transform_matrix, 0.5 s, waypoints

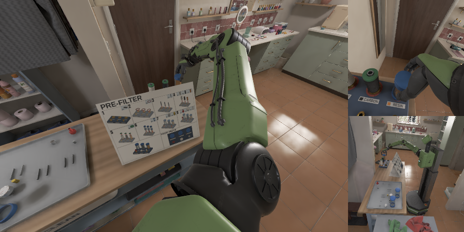R 559 -633 151, 17 25 -95, 83 -56 0, 69, tips 15 4 125, 24 89 126, 6 89 126, -10 41 66. Base. Head -49 48. Camera 102 -59 567, 44 -50 -75, -75 -66 0
matrix: 0.537 0.826 0.173 0.559 0.786 -0.564 0.254 -0.633 0.307 -0.001 -0.952 0.151; gripper: 0.069; thumb: 0.015 0.004 0.125; index: 0.024 0.089 0.126; middle: 0.006 0.089 0.126; ring: -0.010 0.041 0.066
base: 0.000 0.000 0.000
head: -0.850 0.845

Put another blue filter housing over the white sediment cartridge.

matrix: 0.361 0.924 0.123 0.562 0.898 -0.380 0.222 -0.617 0.252 0.031 -0.967 0.186; gripper: 0.071; thumb: 0.015 0.003 0.125; index: 0.024 0.090 0.126
head: -0.849 0.845
